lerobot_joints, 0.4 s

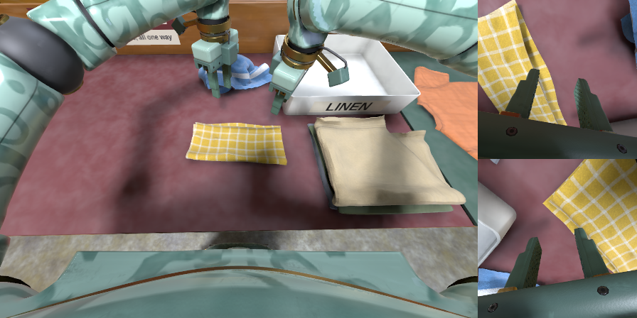R joints 109 32 -87 106 126 -110 52, 521 -106 106, 9 4 -100, -84 53 -5, 40. L joints 105 13 -81 73 135 -124 -19, 580 48 107, -8 -2 -100, 84 -54 -5, 43. Torso joints 192. Base. Head 0 62. Camera 199 0 405, 47 0 -88, 0 -100 0
{"right_j1.pos": 109.4, "right_j2.pos": 32.1, "right_j3.pos": -86.7, "right_j4.pos": 105.8, "right_j5.pos": 126.1, "right_j6.pos": -110.2, "right_j7.pos": 51.6, "right_grip.pos": 37, "left_j1.pos": 105.2, "left_j2.pos": 12.8, "left_j3.pos": -80.6, "left_j4.pos": 72.6, "left_j5.pos": 134.9, "left_j6.pos": -124.4, "left_j7.pos": -18.9, "left_grip.pos": 39, "t1.pos": 192.3, "forward.pos": 0.0, "left.pos": 0.0, "turn_left.pos": 0.0, "pan.pos": 0.0, "tilt.pos": 62.1}

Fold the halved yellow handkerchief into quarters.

{"right_j1.pos": 112.0, "right_j2.pos": 36.6, "right_j3.pos": -90.8, "right_j4.pos": 120.8, "right_j5.pos": 121.9, "right_j6.pos": -104.1, "right_j7.pos": 74.6, "right_grip.pos": 37, "left_j1.pos": 103.2, "left_j2.pos": 5.9, "left_j3.pos": -78.7, "left_j4.pos": 70.4, "left_j5.pos": 135.7, "left_j6.pos": -126.4, "left_j7.pos": -28.3, "left_grip.pos": 39, "t1.pos": 192.3, "forward.pos": 0.0, "left.pos": 0.0, "turn_left.pos": 0.0, "pan.pos": 0.0, "tilt.pos": 62.1}
